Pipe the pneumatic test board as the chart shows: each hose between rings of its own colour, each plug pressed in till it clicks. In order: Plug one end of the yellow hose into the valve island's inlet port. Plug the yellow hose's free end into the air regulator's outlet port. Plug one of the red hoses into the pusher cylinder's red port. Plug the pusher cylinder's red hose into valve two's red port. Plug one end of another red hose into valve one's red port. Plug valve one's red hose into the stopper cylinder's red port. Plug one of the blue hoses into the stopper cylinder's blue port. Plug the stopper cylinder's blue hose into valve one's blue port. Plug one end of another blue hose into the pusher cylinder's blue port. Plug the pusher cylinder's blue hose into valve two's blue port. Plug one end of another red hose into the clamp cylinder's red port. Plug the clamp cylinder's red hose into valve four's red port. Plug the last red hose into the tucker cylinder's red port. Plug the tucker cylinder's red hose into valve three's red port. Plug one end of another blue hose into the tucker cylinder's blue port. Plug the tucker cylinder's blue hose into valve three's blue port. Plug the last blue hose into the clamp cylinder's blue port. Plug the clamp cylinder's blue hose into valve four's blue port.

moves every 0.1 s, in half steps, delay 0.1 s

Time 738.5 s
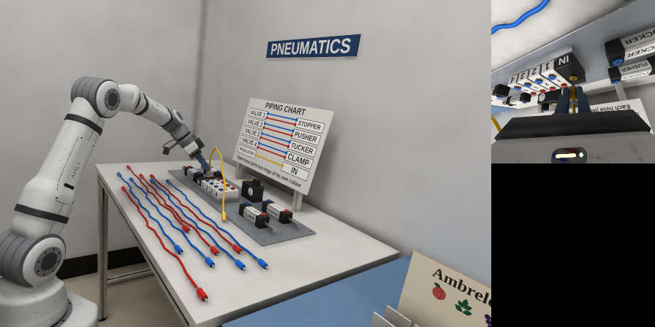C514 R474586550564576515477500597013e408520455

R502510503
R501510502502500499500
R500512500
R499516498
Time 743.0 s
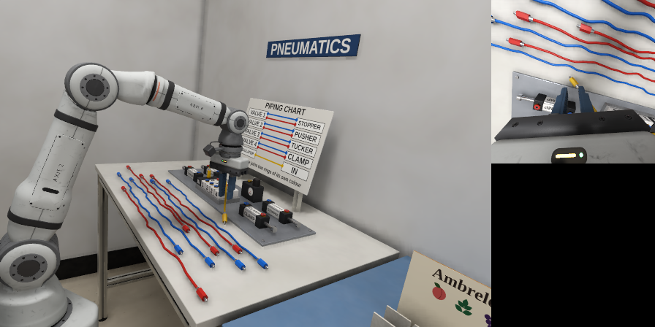C514 R496587475500600501417499556020e419512425

R500512500
hold
hold
hold
R500506500496484500500
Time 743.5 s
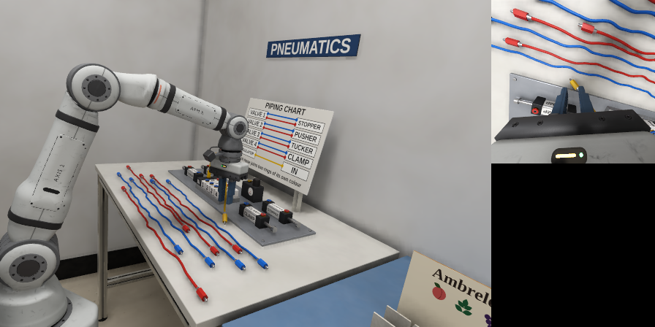C514 R496590475500600500417500556020e420512425

R501512502492470502500
R500514504492464502500
R502512503491462501500
R502512503491462501500
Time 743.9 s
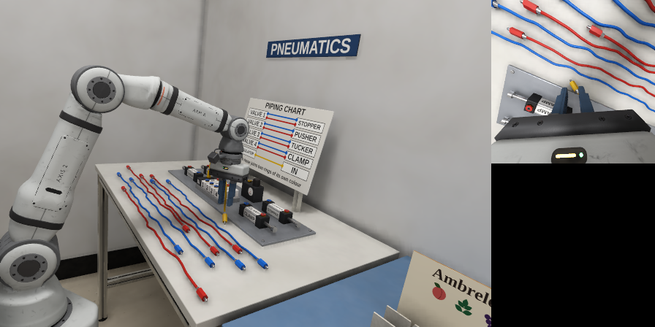C514 R496592475499600495408501540020e422513427

R502514503491464501500
R501514502492464502500
R501514502492464502500
R502514503491462501500
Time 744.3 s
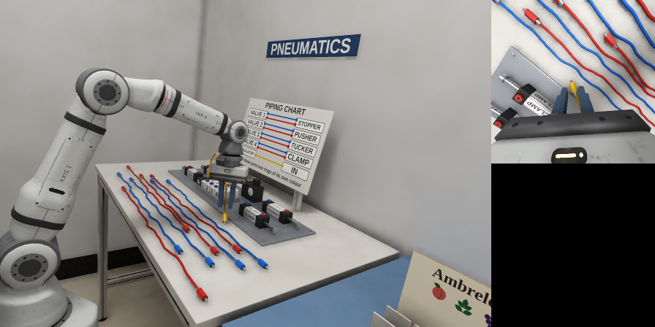C514 R497595476500599489401501513020e423514430

R502516503491464501500
R501524502494476501500
R503534501496486500500
R502532499
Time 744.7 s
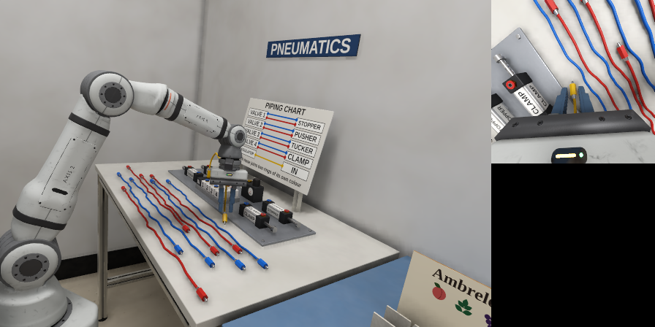C514 R497599477502599483401500488020e425515432

R500526500
R499514498
hold
hold
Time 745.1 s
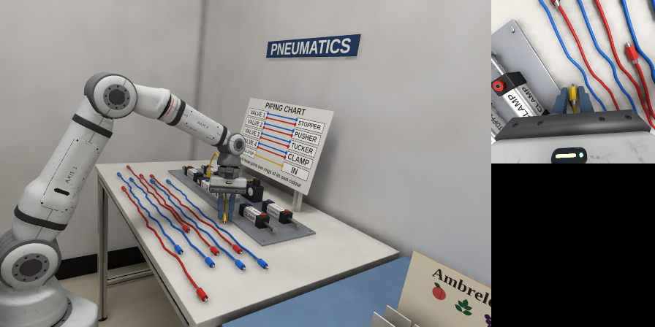C514 R497605477503598482401500486020e426516433

hold
R500500500500500500480
hold
hold
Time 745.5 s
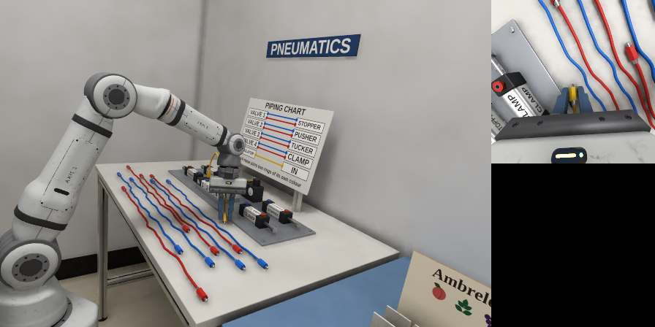C514 R497605476503598482401500486014e426516433

hold
R500494500
R500472500503502501500
R501446502508506498500
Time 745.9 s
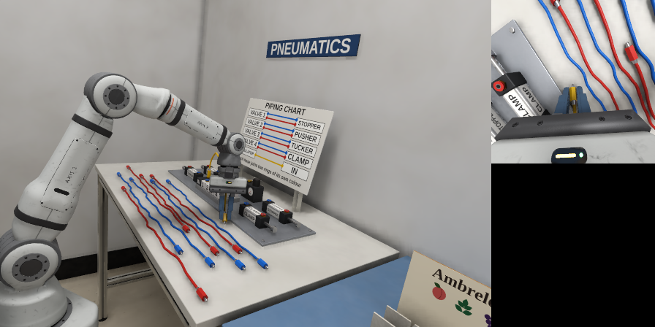C514 R497605476503598482401500486013e426516433

R501422506519518493500
R502410515529528490500
R509420543533534490500
R517440576536536490500
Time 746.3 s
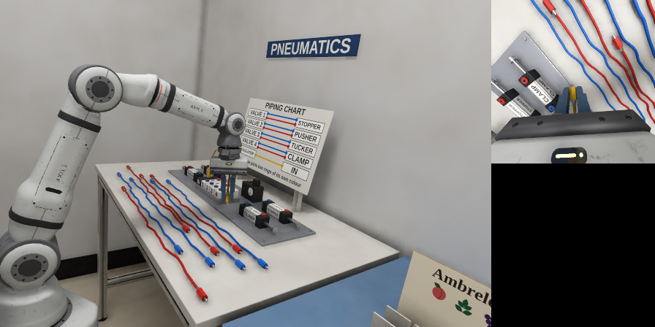C514 R498587479507600498400507502013e420513427

R522462596536536490500
R521472599537536488500
R521478603537536488500
R521480603537536488500
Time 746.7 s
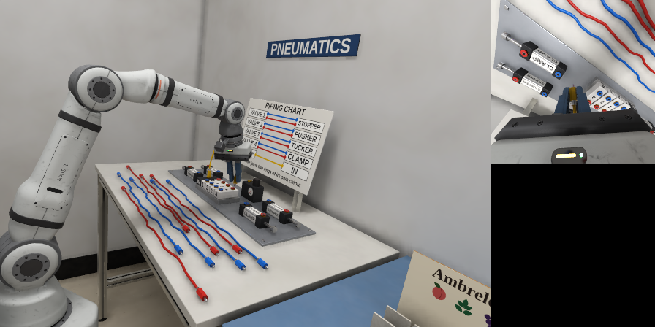C514 R503579499518596520406511531013e420513429

R521482603537536488500
R521480603539536487500
R522482605539536487500
R524488600537534488500
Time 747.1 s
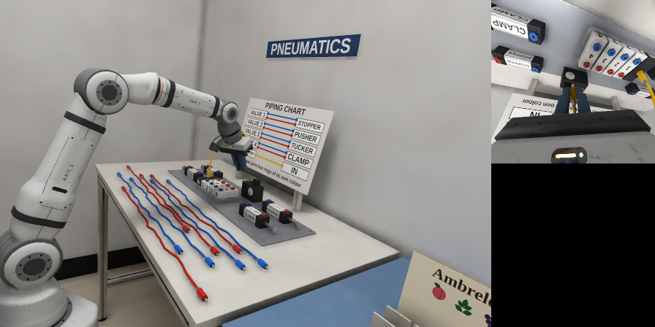C514 R507575519533587536417508555013e421514434

R528510579529528490500
R527532554521520492500
R524538532
R515530517503502498500
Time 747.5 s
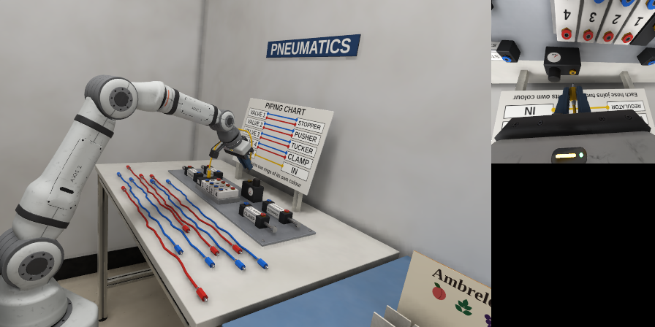C514 R513578537548575545431500573013e423518441

R509518507
hold
hold
hold
R501510502
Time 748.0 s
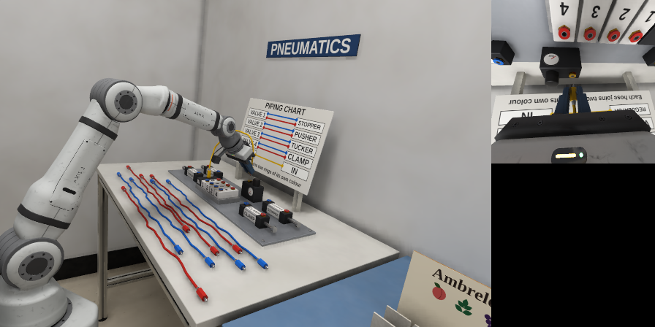C514 R515581538548575546431500573013e425519444

R501520502
R501522502
R500516500
R500514500
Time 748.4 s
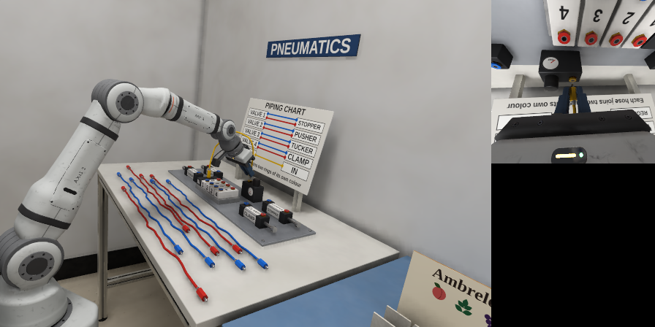C514 R515584539548575546431500573013e426520444

R500516500
R500520500
R500528500
R500534500
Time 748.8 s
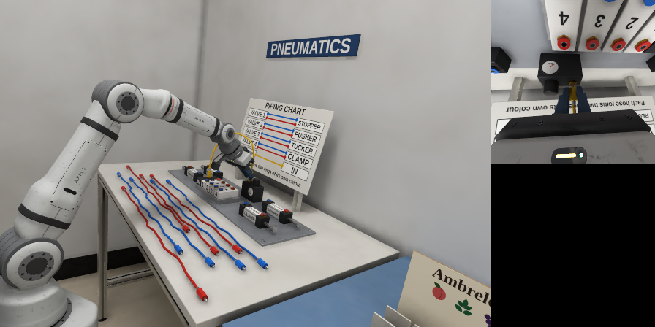C514 R515587539549574546431500573013e426520445

R500538500
hold
hold
R500520500
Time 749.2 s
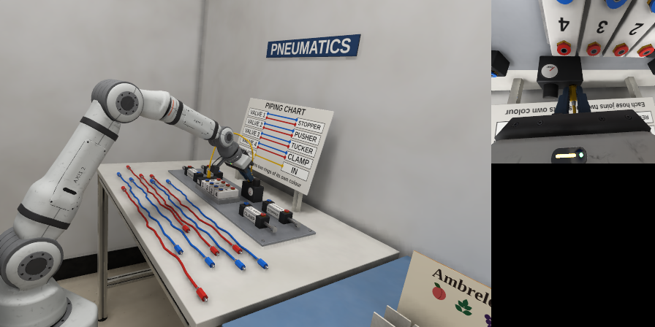C514 R515589539550572548431500573013e426520445

R500510500
R500504500
R500500500
R500498500
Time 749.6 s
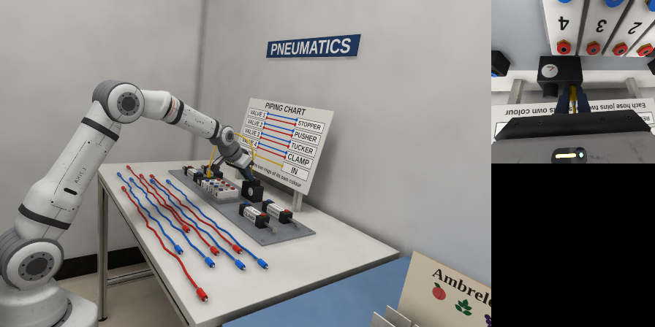C514 R515589539549574546431500573013e426520445

hold
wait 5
R499498498500500500510
R499498498500500500507
hold
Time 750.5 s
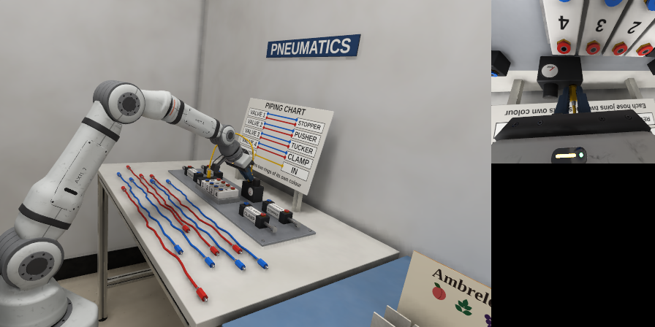C514 R515589539548575546431500573013e426520445

R500498500
R494494494
R483482482
R467470468501504506500
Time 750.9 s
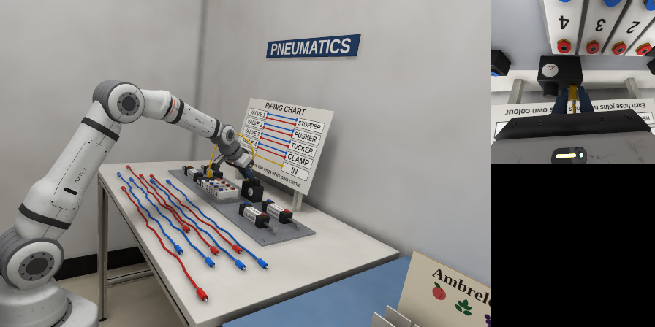C514 R515588538548575546431500573020e426520444

R453464460503512517500
R438468462502522527500
R425480475502526536500
R416494491503530540500
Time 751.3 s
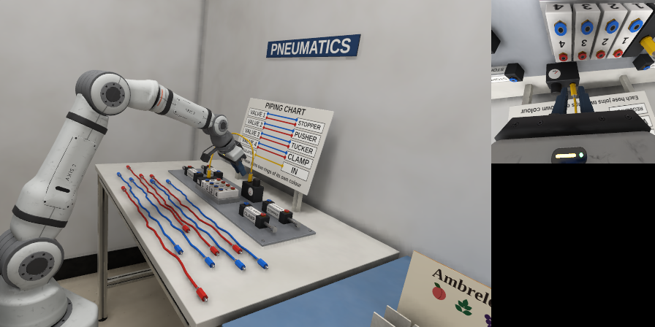C514 R507582532545578544436493577020e419515437

R413502498504532542500
R411504503504530542500
R413506502504530542500
R411506503503530545500
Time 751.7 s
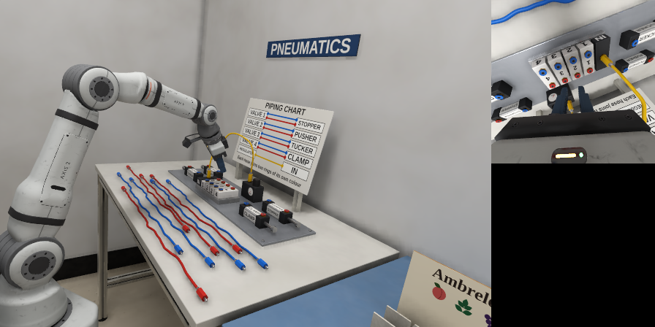C514 R487580530529588538463474589020e414513435

R411506503503530545500
R411504506504530542500
R413506510504532542500
R413504514504532542500
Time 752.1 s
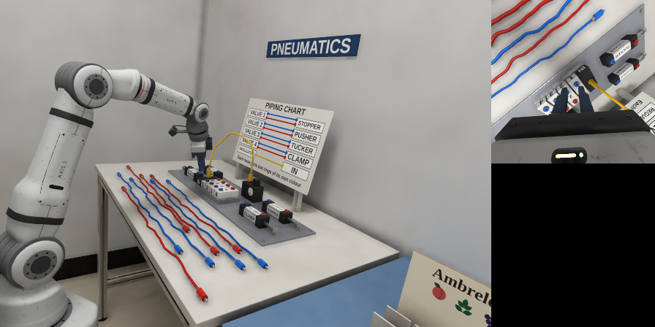C514 R468581531509593536495464593020e410512434

R415506518504530542500
R415504522506530541500
R417504528504530542500
R422506537504530542500
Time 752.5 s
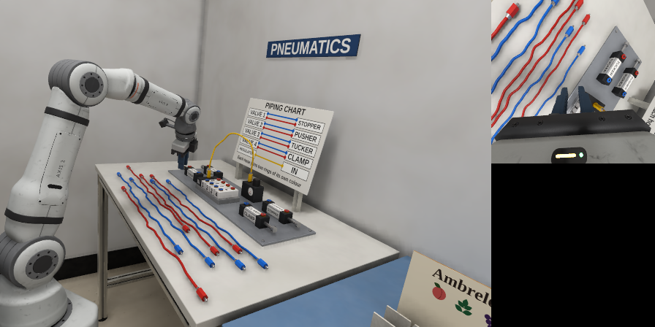C514 R449582535490591540528464589020e408511433

R427506545504530542500
R431506552507530543500
R438506560506530541500
R443510564504532542500
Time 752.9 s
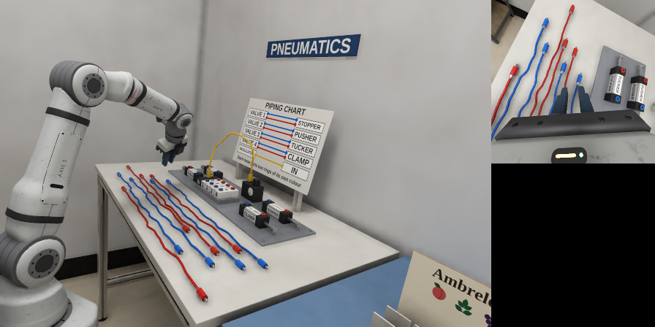C514 R433584545473584547557474578020e407512436

R445514565506532541500
R456526551506528538500
R474544531506524534500
R490550515503518524500
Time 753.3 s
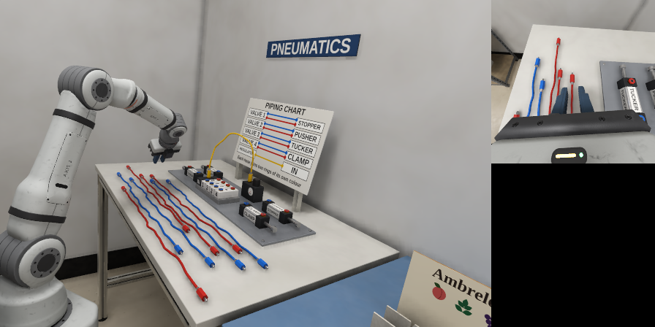C514 R421587558462572558578492562020e408514443

R499542505
R500528500501502502500
hold
hold
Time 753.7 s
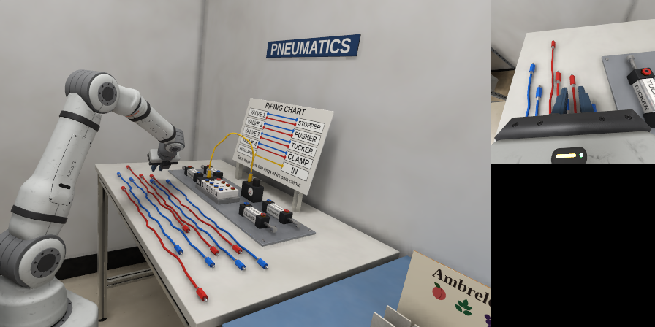C514 R420596560459567562584500555020e410516446

hold
hold
R491506512500498500500
R481514527500496500500
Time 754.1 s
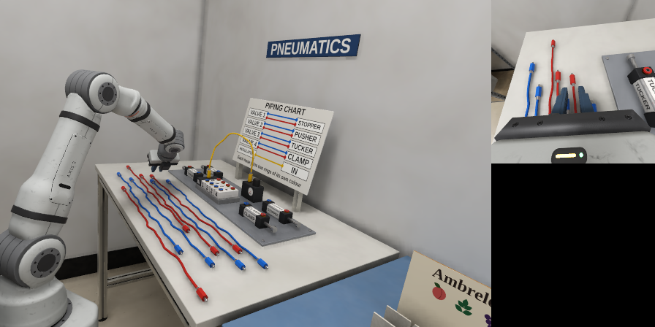C514 R420596560459567562584500555020e410516446

R474524539500496500500
R471528541500496500500
R475530533500496500500
R484530524
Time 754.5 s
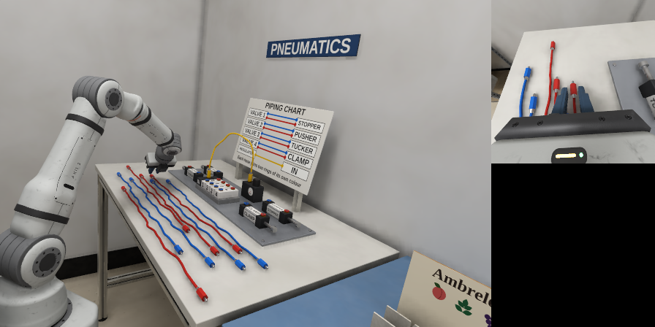C514 R414602568457567560582500558020e410520453

R491524512
R494520506
hold
R500502500
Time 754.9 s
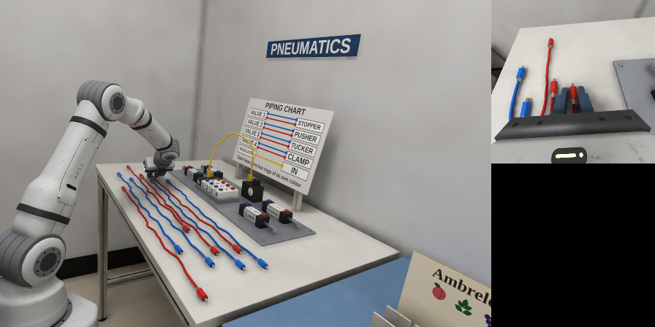C514 R412606570457567560581500558020e410522458

hold
R500500500
R500500500500500500480
hold
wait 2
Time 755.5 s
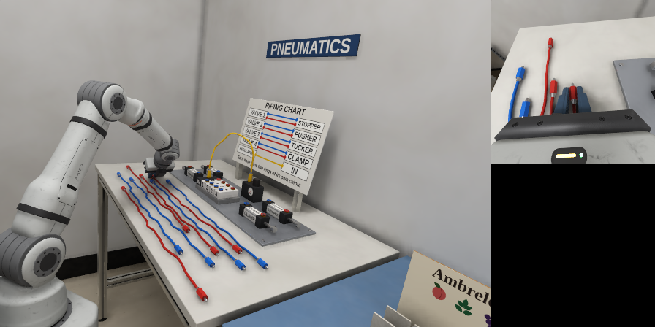C514 R412607571457567560581500558014e411522458

R500496500
R500476500501498497500
R499454498500496493500
R497444499498486480500
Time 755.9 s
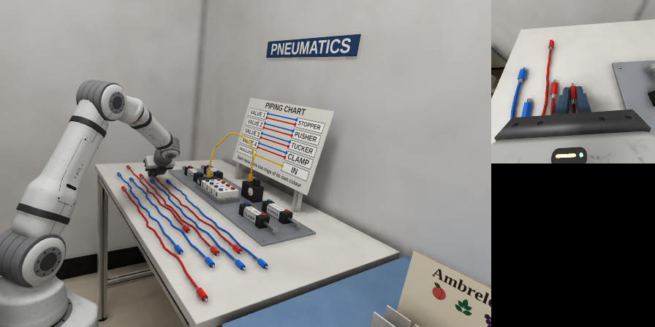C514 R412605571457567560581500559013e410522457

R500444500497476467500
R506444503497470463500
R515446505496470461500
R526458513496470461500
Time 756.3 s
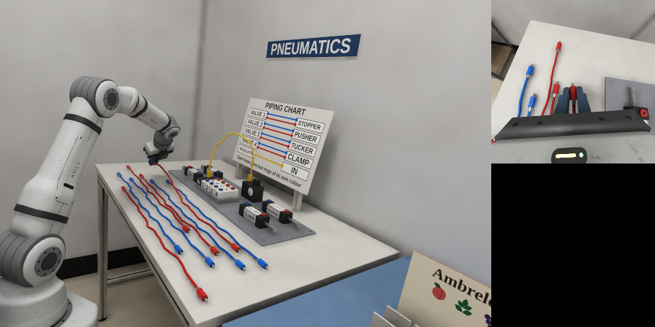C514 R413593571463577552569485571013e408520455

R536468518497470460500
R545478522497470460500
R548484523498470462500
R549488524498472462500
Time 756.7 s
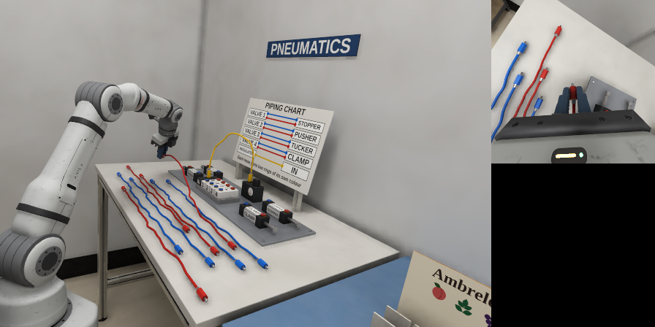C514 R422585575479588542541469586013e408523460

R549492524497472460500
R549494524496470461500
R552494525496470461500
R552492525497472460500
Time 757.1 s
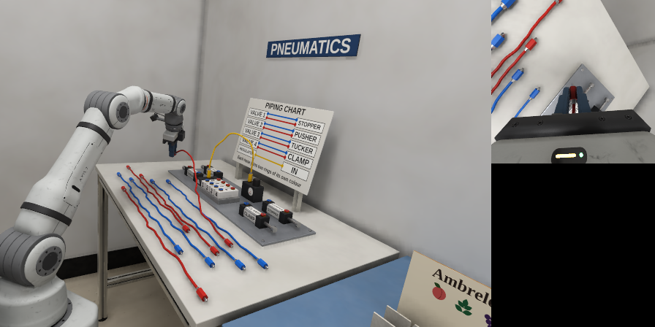C514 R433583580496593536511464593013e410529468

R550492526497472460500
R551492523497470460500
R552494525497470460500
R552494525497470460500
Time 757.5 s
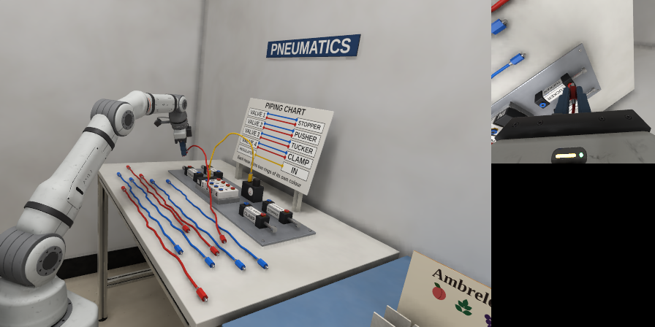C514 R444582585516592535479469593013e411535474

R550496526497472460500
R548498527498472462500
R548500530498470462500
R546508531497470460500
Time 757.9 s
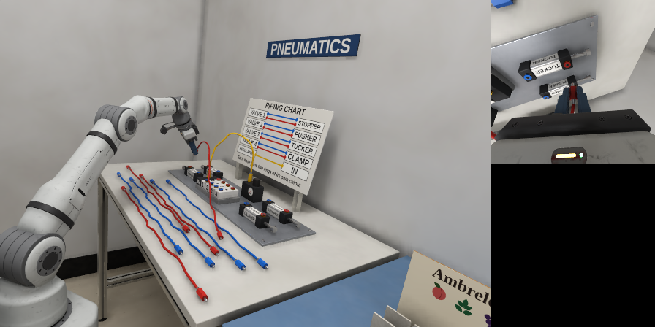C514 R454581590532587537455479587013e411539479

R543516533497472460500
R538520533498478469500
R535522533499484479500
R530520527500492488500
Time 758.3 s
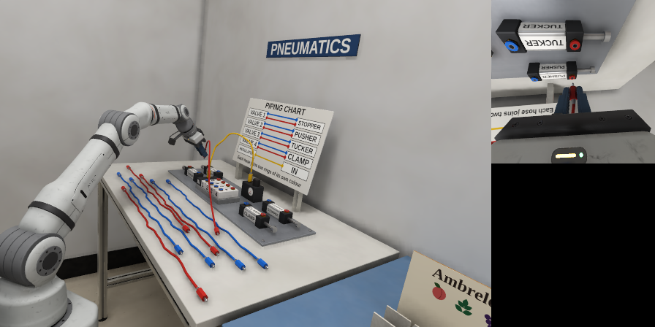C514 R465585598547577544434498575013e412543482

R521514520
R512506512
hold
hold
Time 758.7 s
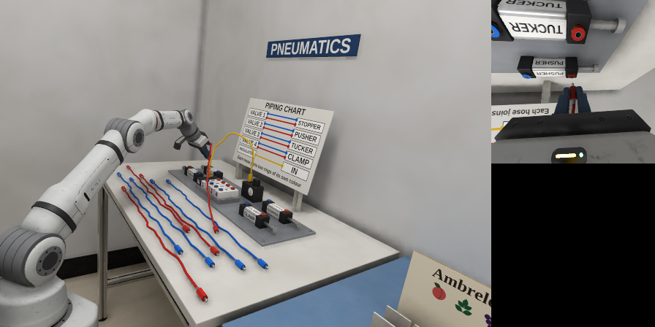C514 R469588602548575545432500573013e415549486

R499498498
hold
hold
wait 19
R502508499
